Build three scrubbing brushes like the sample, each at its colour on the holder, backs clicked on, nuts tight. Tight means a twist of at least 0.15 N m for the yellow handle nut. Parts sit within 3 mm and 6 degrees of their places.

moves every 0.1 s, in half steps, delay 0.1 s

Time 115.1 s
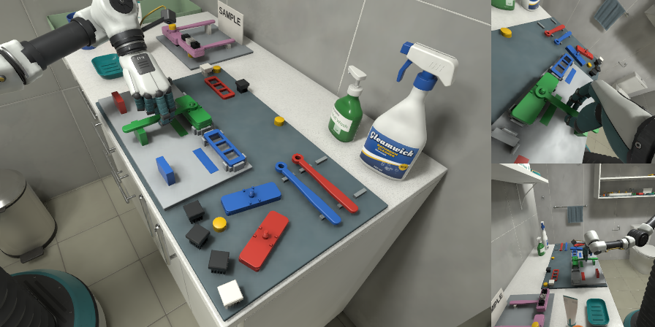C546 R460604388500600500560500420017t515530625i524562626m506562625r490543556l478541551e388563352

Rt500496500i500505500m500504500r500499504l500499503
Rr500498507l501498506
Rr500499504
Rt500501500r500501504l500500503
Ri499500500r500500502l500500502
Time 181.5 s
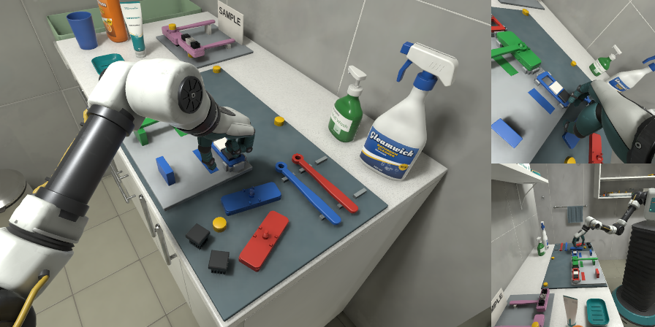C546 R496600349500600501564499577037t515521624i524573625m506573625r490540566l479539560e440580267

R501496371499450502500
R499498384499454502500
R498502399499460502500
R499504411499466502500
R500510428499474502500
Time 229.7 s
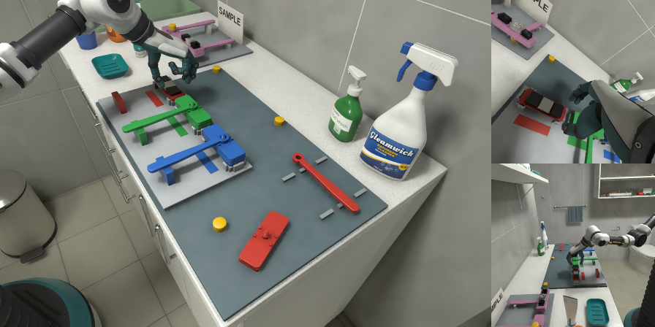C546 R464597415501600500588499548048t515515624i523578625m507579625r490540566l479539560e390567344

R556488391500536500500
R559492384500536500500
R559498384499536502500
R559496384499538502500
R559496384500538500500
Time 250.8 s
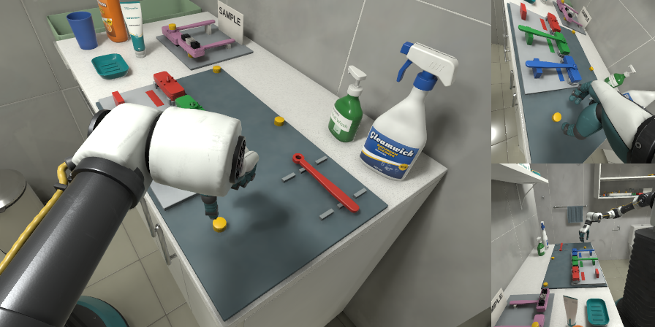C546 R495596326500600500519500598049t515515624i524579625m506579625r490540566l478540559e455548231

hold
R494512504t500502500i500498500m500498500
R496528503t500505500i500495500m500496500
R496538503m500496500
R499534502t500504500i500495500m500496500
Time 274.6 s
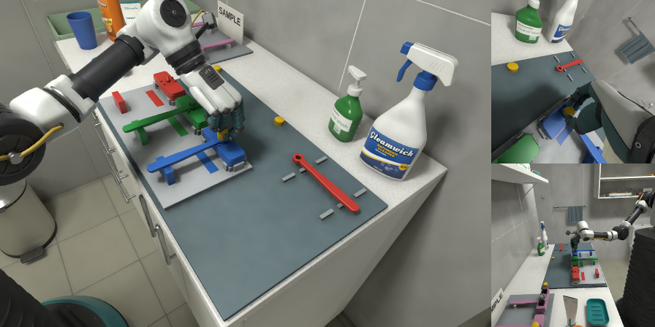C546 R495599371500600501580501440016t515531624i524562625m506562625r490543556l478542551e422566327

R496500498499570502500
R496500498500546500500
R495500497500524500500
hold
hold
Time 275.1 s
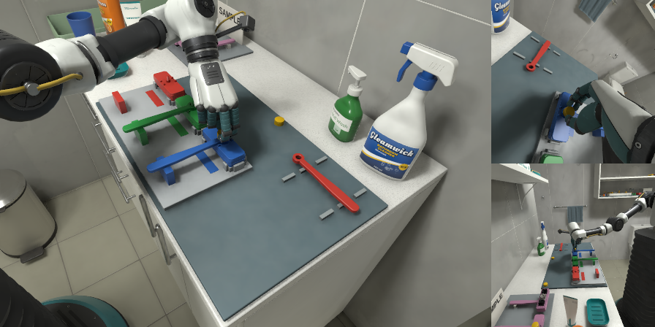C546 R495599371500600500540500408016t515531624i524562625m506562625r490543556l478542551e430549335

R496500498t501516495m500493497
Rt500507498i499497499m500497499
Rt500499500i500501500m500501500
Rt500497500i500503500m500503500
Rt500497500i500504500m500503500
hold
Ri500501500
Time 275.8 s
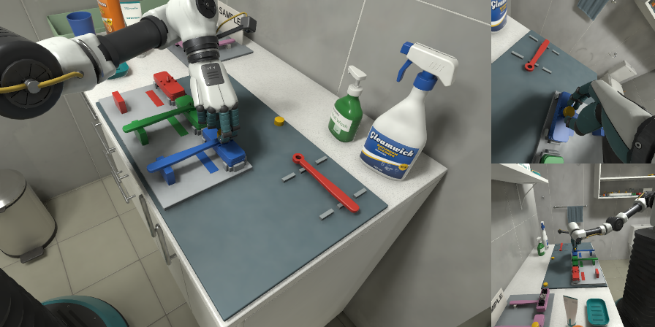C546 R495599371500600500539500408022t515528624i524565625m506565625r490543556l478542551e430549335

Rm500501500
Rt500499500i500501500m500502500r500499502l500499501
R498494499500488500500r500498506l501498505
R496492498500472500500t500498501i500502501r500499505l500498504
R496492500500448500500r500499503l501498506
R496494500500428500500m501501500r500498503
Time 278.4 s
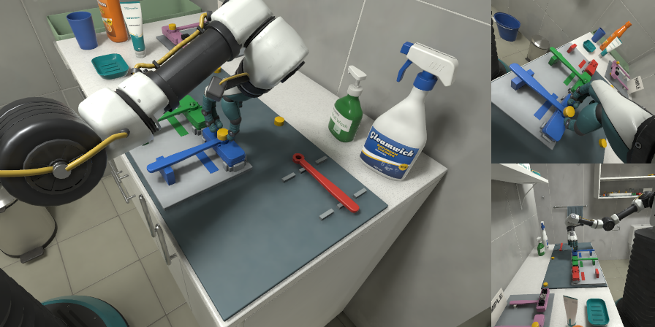C546 R495599370500600500427501568028t515525625i524568626m507568625r490540566l479539559e451555311

R496496498
hold
hold
R496496498500500500500
hold
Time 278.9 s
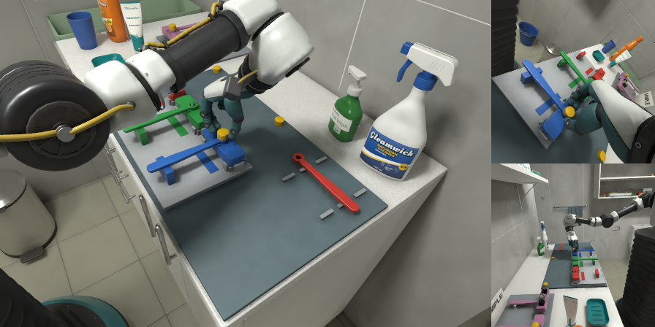C546 R495599370500600500418500558028t515525625i524568626m507568625r490540566l479539559e452549315

hold
Rt500506500i500494500m500496501
hold
Rt500506500i500494500m500495500
Rt500501499i500498499m500499499
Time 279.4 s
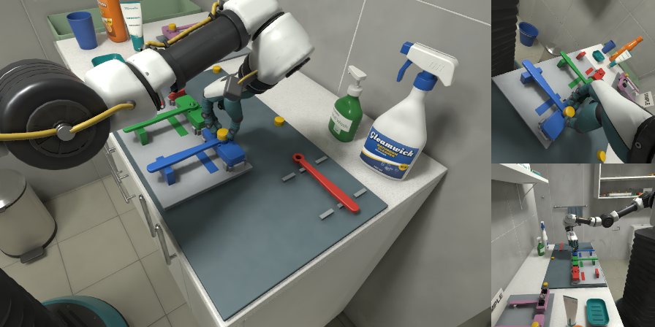C546 R495599370500600500418500558020t515529625i524564626m507565626r490540566l479539559e452549316

R496498498t501506498i499496499m500497499r500500499
R496500498t501512496i499494498m499495498r500500497l500500498
R496500498t502515496i499493498m499493498l501500497
R496502498501502498500r500500497
R496502500500516500500t502516495i498492497m500493497r500500497l501501497
R496502500500534500500t502517494i498491497m500492497r500500497
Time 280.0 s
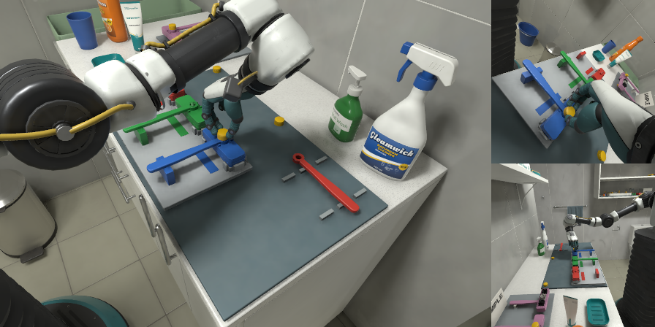C546 R495599370500600500419500558016t515531624i524562625m506563625r490540563l479539557e452550315

R496502498500556500500t502518494r500500497l500500498
R496502498500574500500r500500497l500500498
R496502498500588500500l500500498
R496502498500598500500r500501498l500501498
R496502498500604500500
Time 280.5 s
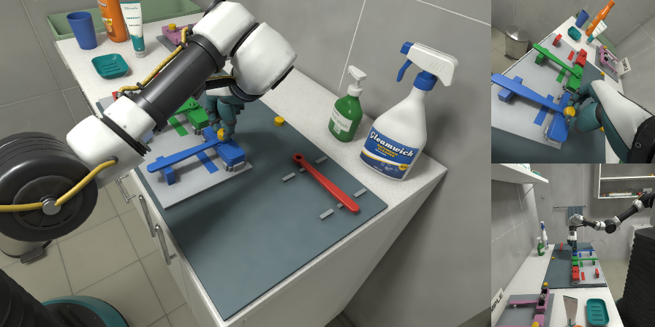C546 R495599370500600500458500591016t515532624i524562625m506563625r490540559l479540553e447566302

R496502500500608500500
R496502500500610500500r499501499l500501499
R496502500500608500500
R496502498498608499500
R496504498498610499500r500501499l500501499
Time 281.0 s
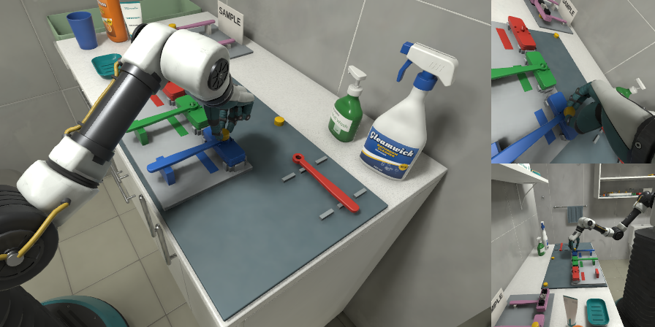C546 R495599371499600500548500588016t514532624i524562625m506563625r490541557l478541552e432580298

R496504498498608499500
R496502498498608499500
R496502498498610499500
R496502498498608499500
R496502498497610501500
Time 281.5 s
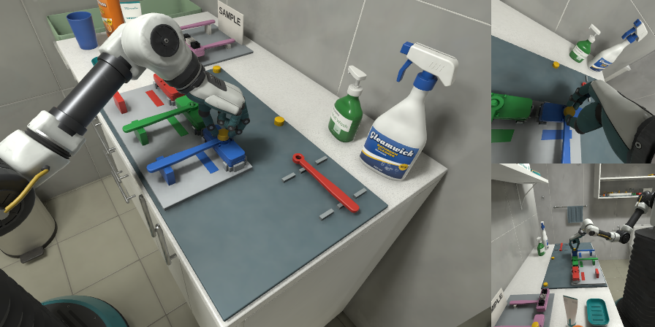C546 R495599371499600501599501512016t515532624i524562625m506563625r490542556l478542551e418579314

R496502498497610501500
R496502498497604501500
R496502498498596499500
R496502498498586499500
R495500496497568501500
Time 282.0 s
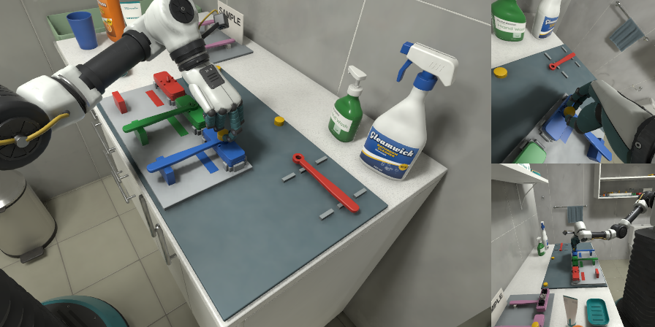C546 R495599371500600501569501428016t514532624i524562625m506563625r490542556l478542551e424562330

R495500496499548502500
R495500496500526500500
R495500497500510500500
hold
hold
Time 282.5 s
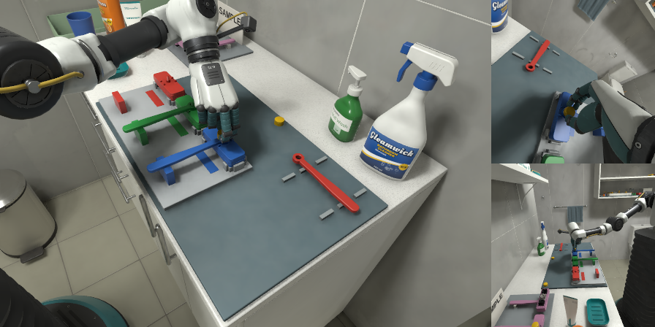C546 R495599371500600500539500408016t515532624i524562625m506563625r490542556l478542551e430549335

Rt501517495r500501500
Rt501508498i499496499m500496499
Rt500499500i500501500m500501500r500499500
Rt500498500i500503500m500502500r500499500
Rt500496500i500504500m500504500
hold
Ri500502500
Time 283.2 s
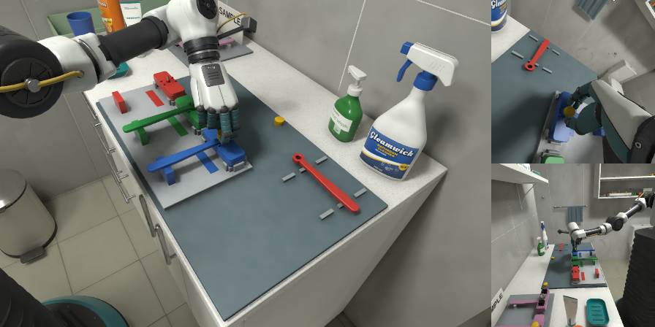C546 R495600371500600500539500408023t514528624i524565625m506566625r490542556l478542551e430549336

Ri500502500r500499502l500499501
Rt501499500m500501500r500499506l501497503
Rl500499504
Rl500499503
R496494498500490500500t500499500r500500502l500499506
R496492498500474500500r500500502
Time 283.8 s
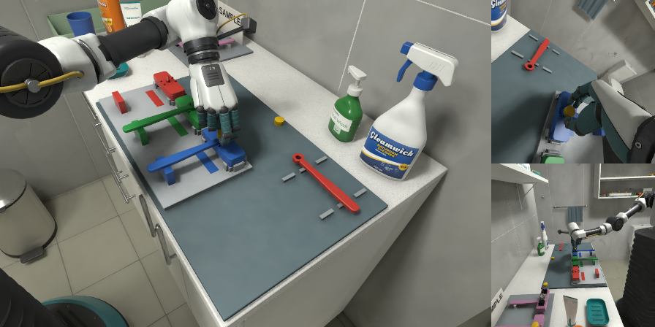C546 R495600371500600500539500408027t515526624i524568625m506568625r490541562l478540554e430549335

R496492498500452500500r500500502
R496494498500432500500r500500502
R496496498500416500500r500500502
R496498498501404498500
R496498498501396498500
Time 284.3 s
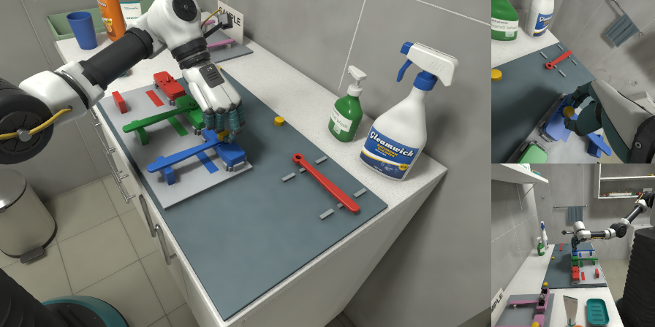C546 R495599371499600500576501435027t515526624i524568625m506568625r490541565l478539559e423565328

R496496498500394500500
R498496499500394500500
R498496499501394498500
R498496499501394498500
R498496499500394500500
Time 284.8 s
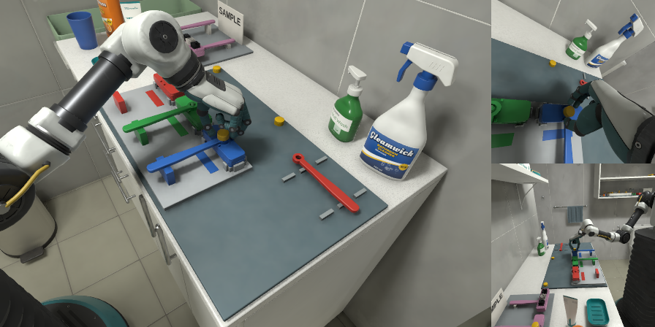C546 R495599370499600500597501523027t515526624i524568625m506568625r490541565l478539559e419580312

R498496499500392500500
R496496498500392500500
R496494498502392501500
R498494499501392503500
R498496499501392503500
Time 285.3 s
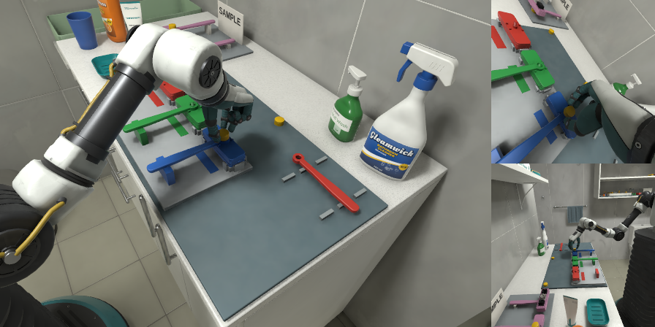C546 R495599370501600499537500593027t515526624i524568625m506568625r490541565l478539559e433580297

R498496499501394503500
R498494499501398503500
R498492499499406502500
R498494499500414500500
R496494500502430501500
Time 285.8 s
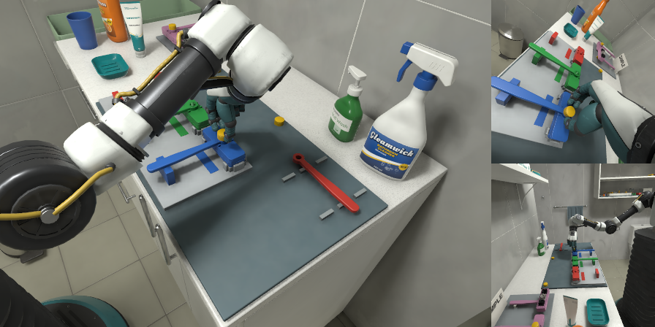C546 R495599370500600499449501586027t515526624i524568625m506568625r490541565l478539559e448564304

R496494498500446500500
R496494498500466500500
R496496498500484500500
hold
hold
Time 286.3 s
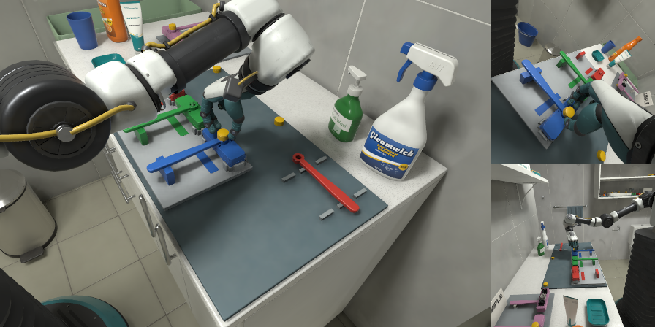C546 R495599370500600500418500558027t515526624i524568625m506568625r490541565l478539559e452549315

hold
Ri500499500m500499500
Rt500504500i500496500m500495500
hold
Ri500495500m500495500
Rt500503500i500496500m500496500
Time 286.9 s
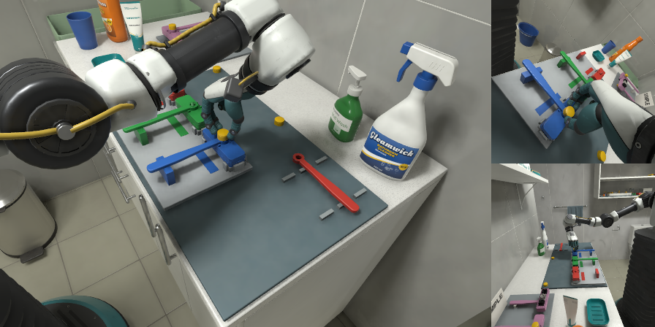C546 R495599370500600500418500558021t515529624i524564625m506564625r490541565l478539559e452549316

R495498497t500499500i500499500m500499500
Rt501506498i499498499m500497498
R497502496t501514496i498495498m500494497r500500497l501501498
R497502496499504497500t502520494i498492497m500491496l501501497
R496500498499516497500t502518495
R496500498500534500500i499491498r500500497l501500498
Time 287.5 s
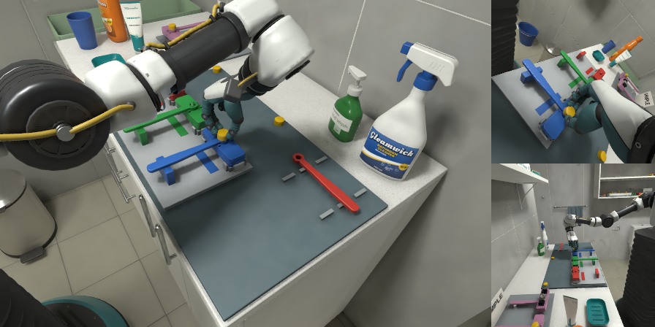C546 R495599370500600500419500558017t515531623i523562625m506563625r490541563l479539558e452550315

R496502498500558500500l500500498
R496502498500576500500r500500497l500500498
R496502498500590500500i498492497r500500497l500500498
R496502498500600500500
R496502498500606500500r500501497l500501498
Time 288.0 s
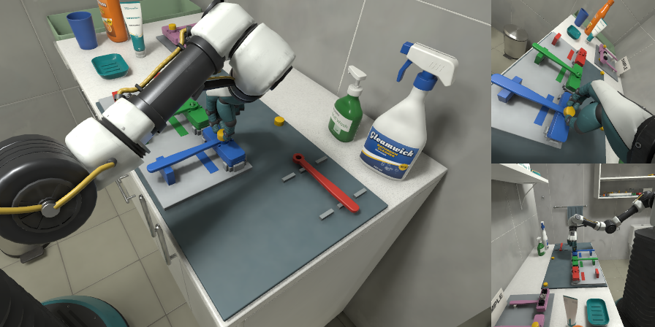C546 R495599370501600499460501591016t515531624i524562625m506563625r490541560l479540554e447567302

R496502500500608500500
R496502500500608500500
R496502498500608500500r499501499l500501498
R496502498498610499500
R498502499498610499500
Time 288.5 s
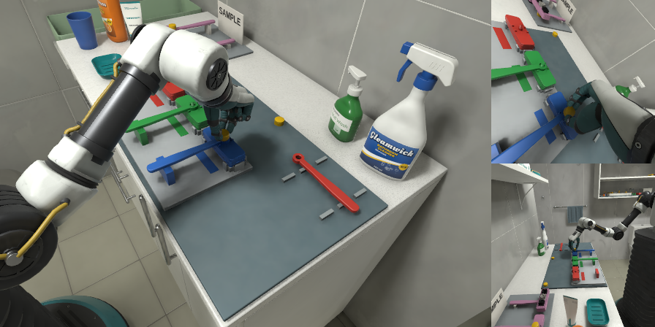C546 R495599370499600500550500587016t515531624i523562625m506563625r490542557l478541552e431580298

R498502499498608499500
R496502498498608499500
R496502498498608499500
R498502499498608499500
R498502499498610499500
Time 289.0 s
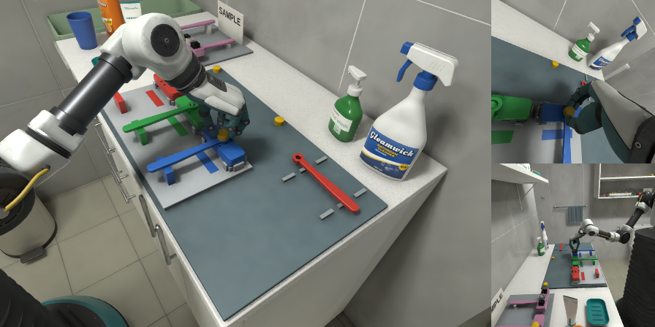C546 R495599370499600501600501510016t516531624i523562625m506563625r490542556l478541551e418579314

R496502498497610501500
R496502498497604501500
R496502498498598499500t501517494i499492498r500501499
R496500498498586499500
R496500498497568501500
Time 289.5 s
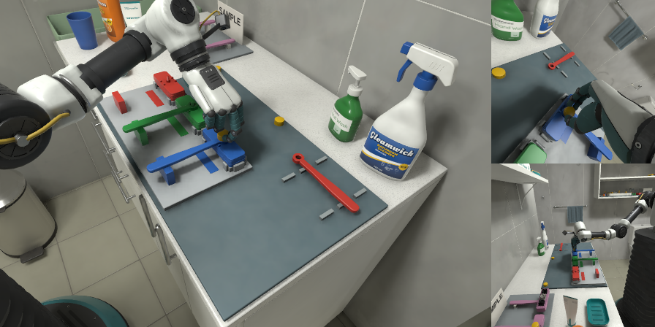C546 R495599371500600501568501427016t515531624i523562625m506563625r490542556l478541551e424562330

R495500497499544502500
R495500497500522500500
hold
R495500497
hold
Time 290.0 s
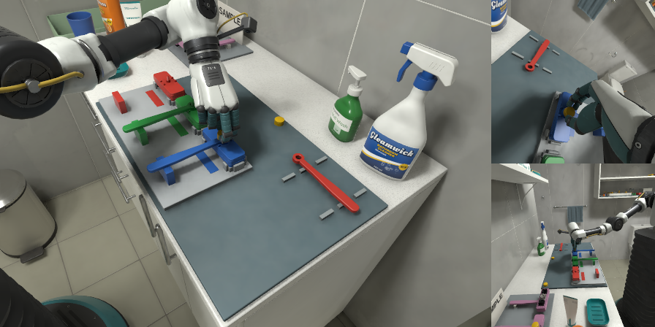C546 R495599371500600501539501408016t514531624i524561625m506563625r490543556l478541551e430549335

Rt502515495i499494498m499492497
Rt501506498i500498499m500497499
Rt500499500i500501500m500501500
Rt500497500i500503500m500503500
Rt500497500i500504500m500504500
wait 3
Ri500502500m500501500r500499504l500499503
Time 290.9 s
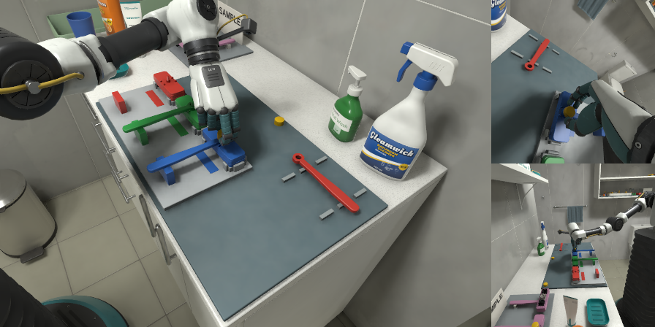C546 R495600370500600500539501408024t514527624i524566625m506567625r490543556l478541551e430549335

Rt501499500
Rt501499501r500498507l501498506
R497494501500488500500l501499504
R497492501500472500500i499501501r500500503l500500502
R496492498500450500500r500500502l500500502
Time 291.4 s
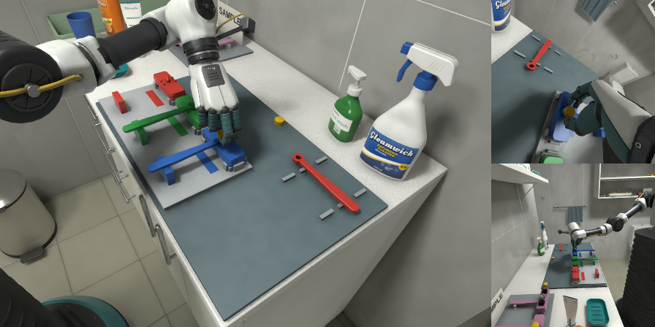C546 R495600371499600500544501410027t515526624i524568625m506568625r490541563l479539556e430550335

R496494498500430500500r500500502
R496496498500416500500r500499503
R496496498500406500500l501500502
R497496496501398498500
R497496496501396498500
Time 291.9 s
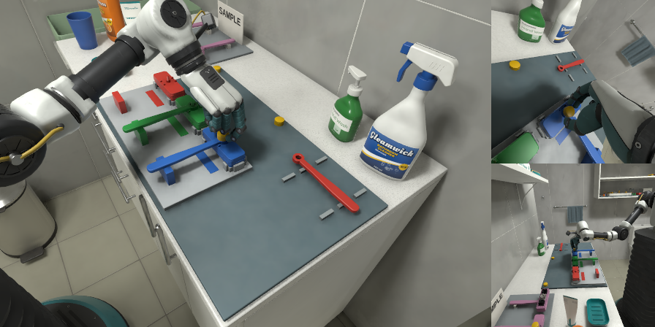C546 R495599371499600500591501459027t515526624i523569626m506568625r490540566l479539559e421569325

R496496498500398500500
R498496499500398500500
R498496499501410498500
R497496501501434498500
R496496500500460500500
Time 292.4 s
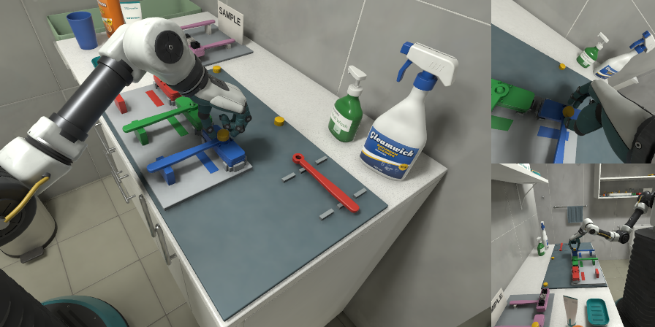C546 R495599370500600500591500542027t515526624i523569626m506568625r490540566l479539559e420581309

R496496500500482500500
hold
hold
hold
hold
Rt500505500i500493500m500496501
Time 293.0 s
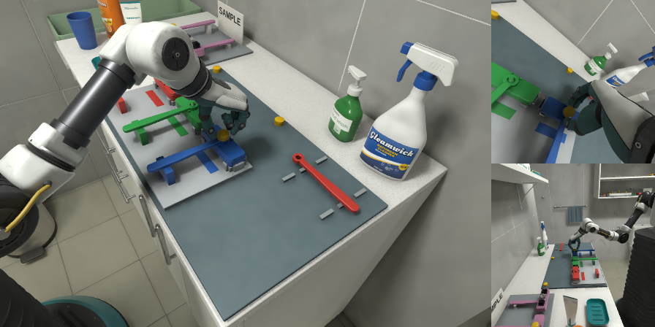C546 R495599370500600500585500553027t515526624i523569626m506568625r490540566l479539559e422582306

R496498500502500501500
Rt500505500i500493499m500495500
Rt500500499i500497499m500499499
R498498499t501507498i499495498m500496498r500500499l500500499
R498500499t501515495i499492497m500493497r500500497l500500497
R496502500t502520494i499489497m500491497
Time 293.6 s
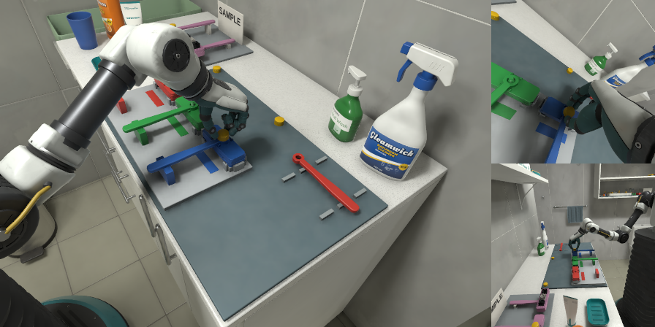C546 R495599370500600500585500553019t515529624i524563626m506564625r490540566l479539559e422582306

R496502500500502500500r500500497
R496502500500510500500i498490497r500500497l501501498
R496502500499524502500m499492497l501501498
R497502501499548502500r500500497l501501498
R497502501497568501500r500500497l500500498
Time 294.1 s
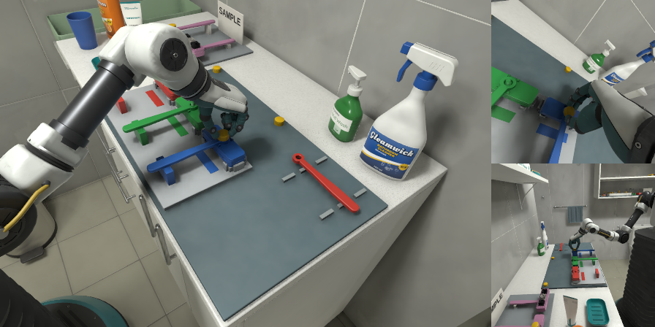C546 R495599370499600501589500546016t514531624i524562625m506563625r490540562l479540555e421581307

R496502500498578499500
R496502500498578499500r500501497l500500498
R496502498498562499500
R496502498500540500500
R496502498500520500500t504518494r500501499l500501499
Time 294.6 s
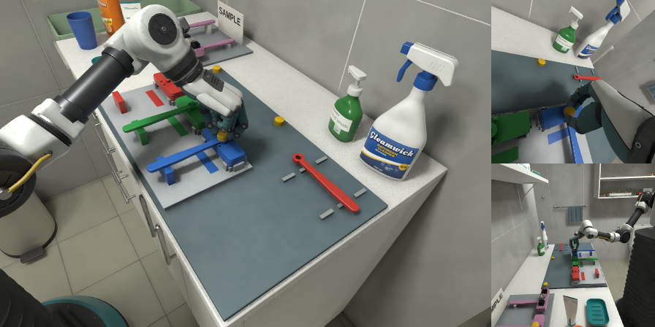C546 R495599371500600501599500487016t514531624i524562625m506563625r490541558l479540552e418576318

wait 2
Rt503514496i499493498m500494498
Rt501505499i500497499m500498499
Rt500499500i500501500m500501500
Rt500497500i500503500m500503500
Rt500495500i499505500m500505500
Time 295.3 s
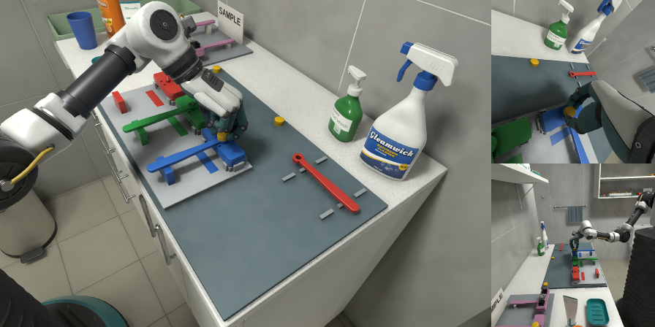C546 R495600371500600501598500479019t514530624i524563625m506565625r490542557l478541552e418575320

Rt501493500i499509500m500507500r500498503l501498503
Rm500505500r500499506
Ri500504500l500498505
Rt500499500r500500504l500499504
Ri500499500l500500503
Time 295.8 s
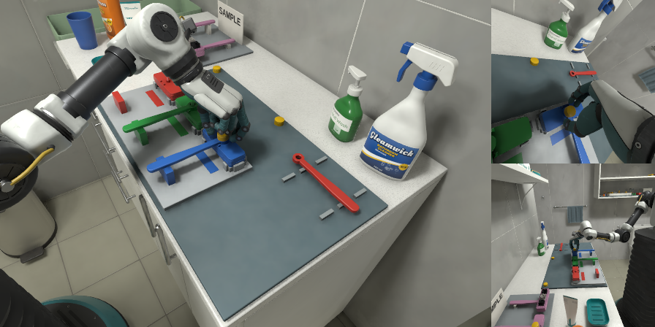C546 R495600371500600501598501479034t515523624i523572625m506571625r490540562l479539556e418575319

Ri500499500r500500502l500500503
R498492499500490500500r500500502
R498490499500478500500
R496490498500462500500r500500502
R496492498500452500500
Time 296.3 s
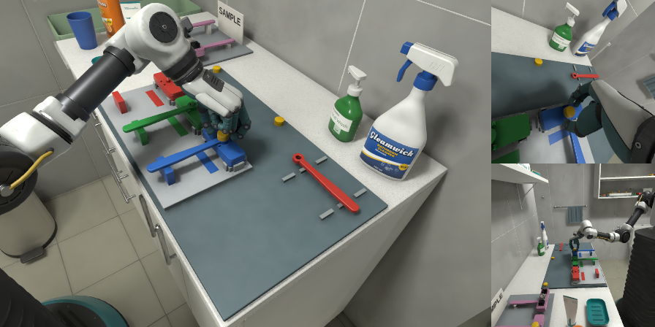C546 R495599371499600500599501489033t515523624i524571625m506571625r491540565l478539559e418576318

R496494498500456500500
R498494499501468498500
R497496501500484500500
R497496501500494500500
hold
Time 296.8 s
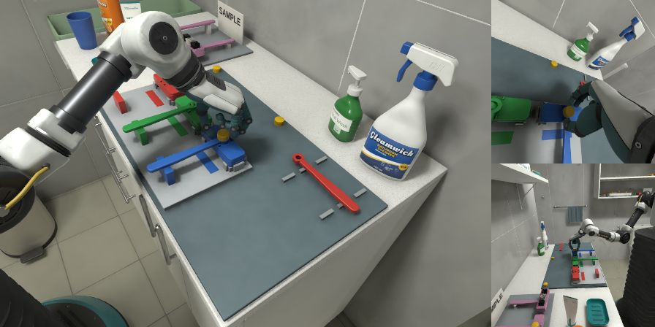C546 R495599371499600500598501518033t515523624i524571625m506571625r491540566l478539559e418579313

hold
hold
R496502498t500511500i500490500m501489500
R498506499501500498500t501506499i500497499m500497499r500500499
R497506501t500503500i500496500m500497500
Rt500499500i500497500m500499500
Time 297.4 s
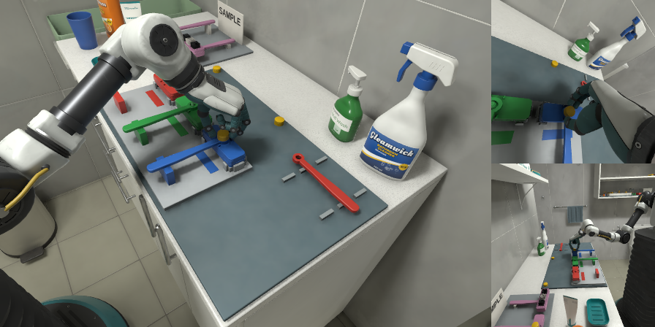C546 R495600371500600500598500518021t515529624i524565625m506565625r491540566l478539559e418580313

Rt501511498i499493499m500493499r500500499l501500499
Rt502522493i499488497m500488496r500500497l501500497
Rt503528489i498487495m499486494
Ri498487495r500500497
R496498498i498486495m499486494r500500497l501500497
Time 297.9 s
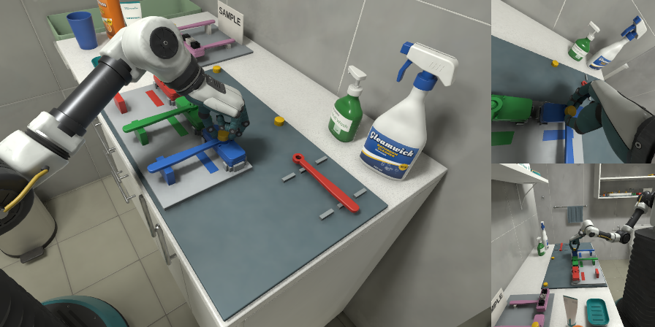C546 R495600371500600500598500518016t516532623i524562625m506563625r491540563l479539557e418580312

R496500498t502525490
R498502499r499500497
R498502499500502500500r499500497l500500498
R498502499500518500500
R498502499498536499500
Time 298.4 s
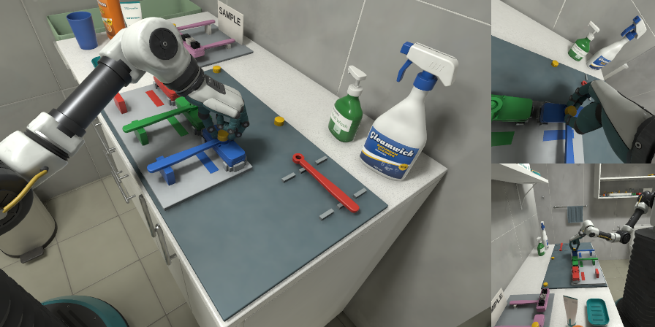C546 R495601371500600501598500517015t516532623i524561625m506563624r490540559l479539554e418580312

R496502498498550499500r500501498l500501499
R496502498499556502500
R497502496499556502500
R495502496500554500500t505526490i497489496r500502499l500501499
R495502496498554499500
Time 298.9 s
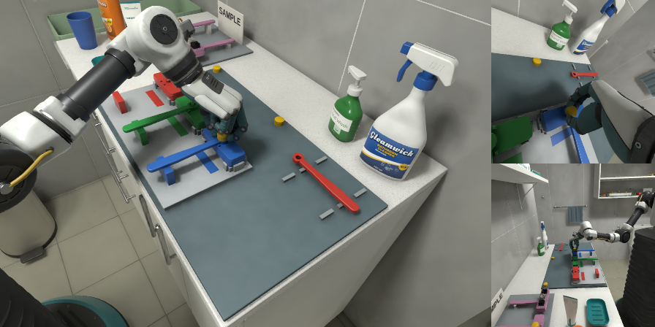C546 R495601371500600501597500477015t512532623i524560624m506564625r490540557l479540552e418575320

R495502496499550502500
R495502496499534502500t507526490r499502499l500501499
hold
hold
R494502495
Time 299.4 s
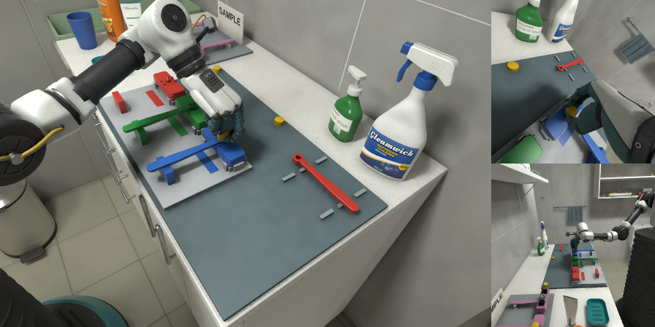C546 R495601371501600500585500447015t512532623i523560624m506564625r490543556l478542551e421569325

hold
Rt508527489
hold
hold
R494502495499520502500
R494502495499538502500
